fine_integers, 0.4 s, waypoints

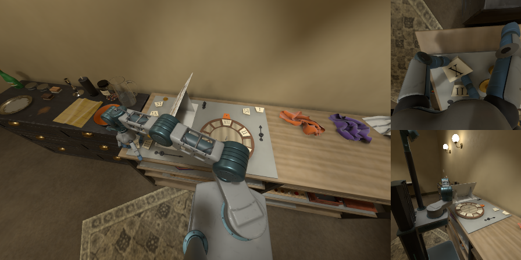R 334 608 850, 0 0 -100, 67 -74 0, 45, tips 0 -32 156, 117 0 144, 0 32 156, -118 0 144. Base. Head 10 55. Camera 11 175 1557, 57 9 -82, 17 -99 0
33396,60811,84972,-29312,-11224,-24,4500,0,-3230,15603,11703,0,14387,0,3170,15607,-11774,0,14356,0,0,0,1664,9601

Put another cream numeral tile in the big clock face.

33617,60324,87644,-28944,-11519,-231,2975,0,-2593,15437,10570,0,15185,0,2241,15338,-10604,0,15204,5,1,-2,1660,9600
